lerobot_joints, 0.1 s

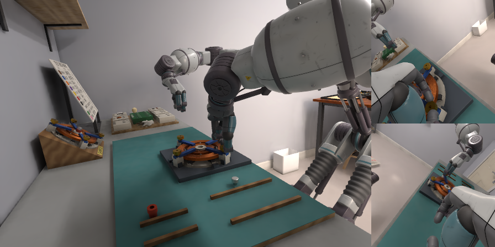R joints 147 69 -118 105 132 -66 -66, 640 -316 124, 0 1 -100, -1 100 1, 17, tips 24 32 133, 25 84 135, 9 54 92. L joints 137 48 -112 108 128 -53 -60, 638 96 70, 1 0 -100, 22 97 0, 9, tips 25 -37 133, 27 -77 136, 8 -56 78. Torso joints 364. Base. Camera 923 626 313, -30 -92 -25, -94 33 -9
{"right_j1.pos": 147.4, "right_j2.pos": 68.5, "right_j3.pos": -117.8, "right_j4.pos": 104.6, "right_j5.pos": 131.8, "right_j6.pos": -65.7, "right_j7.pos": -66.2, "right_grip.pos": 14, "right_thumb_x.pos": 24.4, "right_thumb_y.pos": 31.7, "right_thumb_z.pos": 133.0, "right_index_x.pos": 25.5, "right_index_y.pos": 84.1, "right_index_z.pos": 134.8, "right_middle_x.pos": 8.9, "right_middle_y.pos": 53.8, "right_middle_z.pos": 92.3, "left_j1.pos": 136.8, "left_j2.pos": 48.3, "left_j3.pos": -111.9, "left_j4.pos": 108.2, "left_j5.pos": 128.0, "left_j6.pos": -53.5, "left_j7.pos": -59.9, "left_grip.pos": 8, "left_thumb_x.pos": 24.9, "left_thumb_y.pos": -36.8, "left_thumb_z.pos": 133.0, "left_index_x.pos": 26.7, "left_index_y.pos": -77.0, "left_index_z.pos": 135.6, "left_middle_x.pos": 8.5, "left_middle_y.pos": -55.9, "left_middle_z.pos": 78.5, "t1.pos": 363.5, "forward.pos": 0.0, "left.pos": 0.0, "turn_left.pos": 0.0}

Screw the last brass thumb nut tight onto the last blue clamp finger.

{"right_j1.pos": 147.3, "right_j2.pos": 68.6, "right_j3.pos": -117.9, "right_j4.pos": 104.5, "right_j5.pos": 131.9, "right_j6.pos": -65.7, "right_j7.pos": -66.4, "right_grip.pos": 14, "right_thumb_x.pos": 23.6, "right_thumb_y.pos": 32.2, "right_thumb_z.pos": 133.1, "right_index_x.pos": 25.1, "right_index_y.pos": 84.1, "right_index_z.pos": 134.7, "right_middle_x.pos": 8.9, "right_middle_y.pos": 53.8, "right_middle_z.pos": 92.4, "left_j1.pos": 132.6, "left_j2.pos": 42.4, "left_j3.pos": -107.2, "left_j4.pos": 100.2, "left_j5.pos": 133.5, "left_j6.pos": -71.5, "left_j7.pos": -83.9, "left_grip.pos": 0, "left_thumb_x.pos": 24.8, "left_thumb_y.pos": -45.9, "left_thumb_z.pos": 129.5, "left_index_x.pos": 27.4, "left_index_y.pos": -68.6, "left_index_z.pos": 131.0, "left_middle_x.pos": 8.5, "left_middle_y.pos": -55.9, "left_middle_z.pos": 78.4, "t1.pos": 363.9, "forward.pos": 0.0, "left.pos": 0.0, "turn_left.pos": 0.0}
